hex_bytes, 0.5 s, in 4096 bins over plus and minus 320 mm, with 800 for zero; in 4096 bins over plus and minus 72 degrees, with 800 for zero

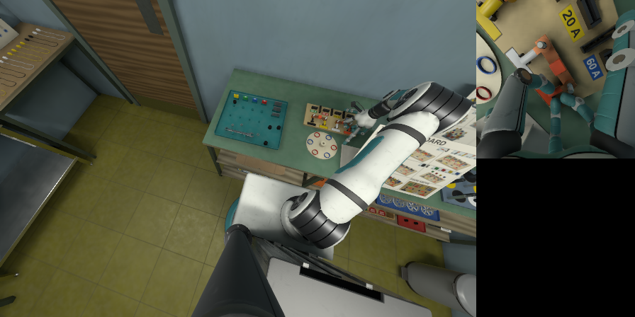R 642 791 490, -11 99 6, 96 12 -24, 17, tips 0 -16 133, 112 -36 130, 9 14 133, -10 13 132, -112 -36 130. Base. Camera 818, 0 93 36, 100 0 0

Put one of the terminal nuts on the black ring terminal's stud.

7E177476B802801790E058007F28008067FE7F78078048007FE807800800800800800800800
